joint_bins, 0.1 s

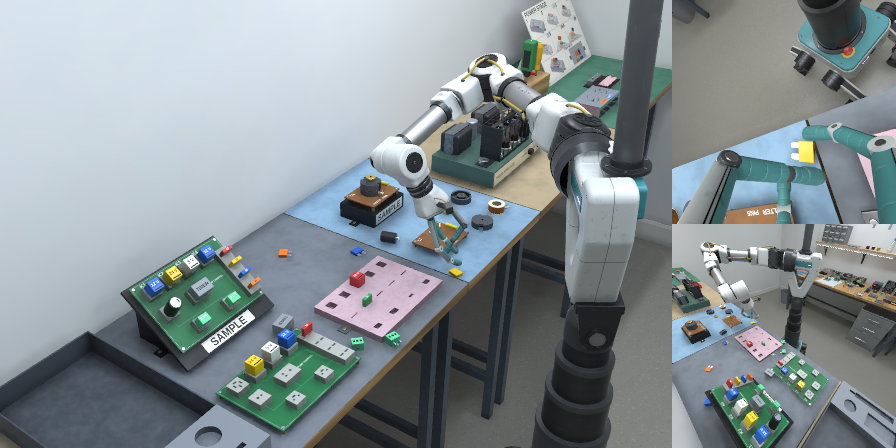R joints 103 70 -120 118 -77 94 -141, 256 -299 70, -50 -6 -86, 86 11 -50, 50, tips 0 37 172, 25 15 200, -25 14 200. Torso joints 325. Base. Camera 362 1317 1118, 11 -85 -52, -99 -11 -2

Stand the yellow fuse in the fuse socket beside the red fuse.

128 115 125 126 127 134 117 74 128 128 128 128 128 128 128 128 128 128 128 128 128
